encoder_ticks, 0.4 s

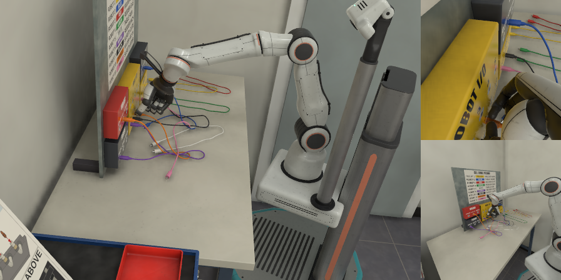R joints -27 13 95 -39 59 106, 671 263 70, 33 52 -79, 35 -85 -41, 0, tips 22 54 154, 25 81 158, 10 65 88, -15 62 79, -32 59 72. Torso joints 310. Base. Camera -102 1474 918, 30 -78 -55, -90 -42 11
1736,2200,3131,1606,2723,3257,0,22,54,154,25,81,158,10,65,88,-15,62,79,-32,59,72,310,0,0,2048

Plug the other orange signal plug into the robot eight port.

1734,2196,3132,1606,2715,3255,0,22,53,154,25,82,158,10,65,88,-14,61,79,-31,59,73,310,0,0,2048
